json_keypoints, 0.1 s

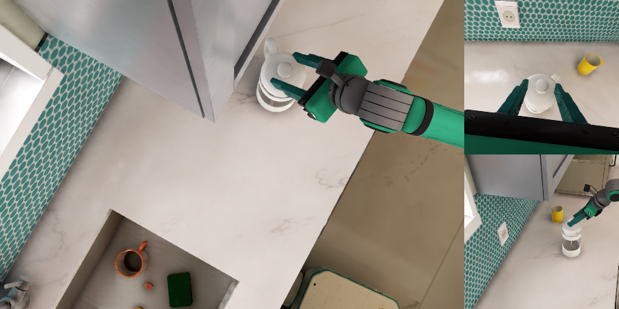R 491 557 227, 18 62 -76, 96 -28 0, 60. Camera 184 548 1270, 10 4 -99, 41 -91 0
{"arm": {"points": [468.8, 482.5, 318.5, 452.2, 568.3, 227.0, 529.2, 546.0, 227.2]}}

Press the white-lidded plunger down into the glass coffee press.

{"arm": {"points": [461.6, 455.1, 339.4, 444.9, 540.9, 247.9, 521.9, 518.6, 248.1]}}
